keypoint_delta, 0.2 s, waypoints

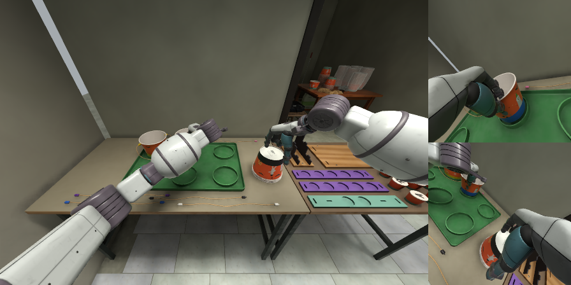R 269 389 486, 0 100 -1, -34 1 94, 70, tips 21 -4 154, 22 119 155, 8 54 93. L -111 474 691, -20 93 30, 57 36 -74, 0, tips 22 -50 153, 34 -68 154, 9 -68 154. Base. Head 0 35. Camera 1413, 0 57 82, 100 0 0

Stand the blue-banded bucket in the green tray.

R500500500496500511504500489t500509500i500490500m500500500 L500516500502500500502500500t499493498i499504499m500504498 B500500500
